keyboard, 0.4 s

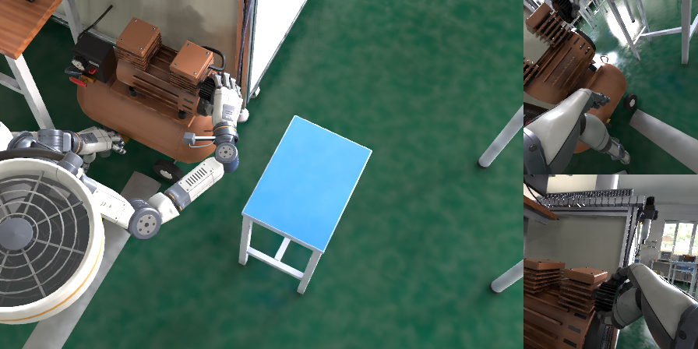R -38 1594 950, -34 58 74, 32 -67 67, 53, tips 15 13 124, 22 81 125, 4 81 125, -13 76 122, -27 77 109. L -330 1766 822, 0 100 0, -83 1 -56, 96, tips 15 12 123, 21 -106 124, 4 -106 125, -13 -107 122, -28 -104 102. Camera 2099, 6 91 41, 100 -6 0

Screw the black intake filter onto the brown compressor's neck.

R> d1 r1 w3 k24 j12 x15
